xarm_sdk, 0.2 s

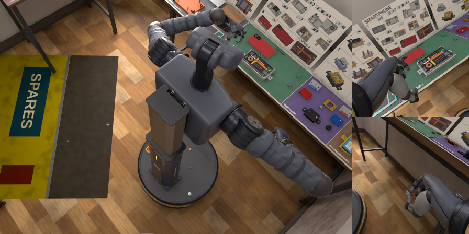R 377 -291 671, -7 27 -96, 90 43 5, 3, tips 18 33 106, 19 59 108, 7 43 69, -10 41 62, -21 40 56. L 507 168 924, -4 -25 -97, -98 18 0, 40, tips 15 -9 117, 15 -86 120, 6 -44 74, -10 -40 66, -21 -39 60. Base. Camera -400 -314 2164, 29 27 -92, 74 -67 4
right.set_servo_cartesian([377.0, -291.5, 670.9, 177.0, -15.7, 116.3])
right.set_gripper_position(26)
right.move_thumb(17.7, 33.4, 106.1)
right.move_index(18.6, 59.2, 107.9)
right.move_middle(6.6, 43.5, 68.8)
right.move_ring(-9.6, 40.8, 61.7)
right.move_little(-21.2, 40.0, 55.6)
left.set_servo_cartesian([507.4, 168.2, 924.3, -179.8, -15.0, -100.5])
left.set_gripper_position(358)
left.move_thumb(15.4, -9.2, 117.4)
left.move_index(15.2, -85.6, 120.2)
left.move_middle(6.4, -43.7, 74.4)
left.move_ring(-9.7, -39.9, 65.9)
left.move_little(-21.1, -38.8, 59.7)
base.move(0.0, 0.0, 0.0)

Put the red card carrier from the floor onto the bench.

right.set_servo_cartesian([375.9, -286.6, 672.0, 175.9, -19.1, 116.7])
right.set_gripper_position(3)
right.move_thumb(17.7, 34.6, 105.4)
right.move_index(19.1, 56.2, 106.2)
right.move_middle(6.5, 43.5, 69.6)
right.move_ring(-9.7, 40.5, 61.7)
right.move_little(-21.0, 40.0, 55.4)
left.set_servo_cartesian([507.5, 168.5, 924.0, -179.8, -15.0, -100.5])
left.set_gripper_position(225)
left.move_thumb(16.4, -21.2, 106.4)
left.move_index(16.2, -74.6, 107.2)
left.move_middle(6.6, -43.7, 74.4)
left.move_ring(-9.8, -40.4, 65.5)
left.move_little(-21.0, -39.3, 59.3)
